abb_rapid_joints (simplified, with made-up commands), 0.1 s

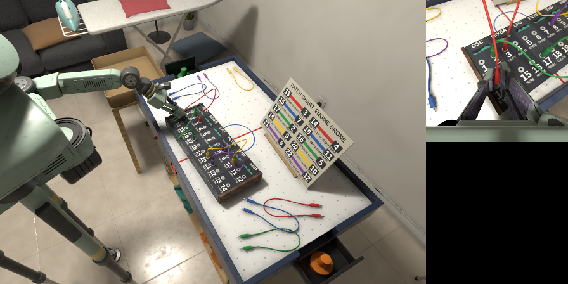R joints -91 93 91 127 74 45 21, 676 47 847, 44 -53 -72, -77 -64 0, 11. Torso joints 604. Base. Camera 151 -592 1660, 47 41 -78, 66 -75 0
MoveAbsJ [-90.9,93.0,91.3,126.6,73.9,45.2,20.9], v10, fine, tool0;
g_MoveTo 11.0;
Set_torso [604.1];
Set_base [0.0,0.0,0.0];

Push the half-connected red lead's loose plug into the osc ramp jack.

MoveAbsJ [-87.2,99.2,90.7,125.2,73.2,50.4,16.5], v300, fine, tool0;
g_MoveTo 7.6;
Set_base [-0.1,0.2,0.1];
